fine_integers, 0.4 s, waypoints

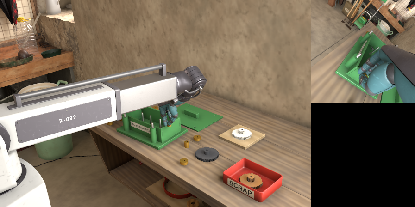R 686 -83 109, 0 0 -100, 12 99 0, 3, tips 14 49 117, 21 62 123, 3 73 128, -13 59 119, -28 67 108. Base. Camera -258 -791 743, 70 57 -42, 60 -79 -7
68589,-8300,10896,1854,31335,70,326,1367,4934,11716,2094,6236,12271,269,7283,12760,-1257,5912,11940,-2780,6748,10766,0,0,0

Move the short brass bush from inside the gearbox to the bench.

65763,-12809,7230,1840,31356,0,0,1310,5386,11466,2094,6216,12313,323,6730,12650,-1190,5856,11920,-2745,6755,10733,-2,-5,-1
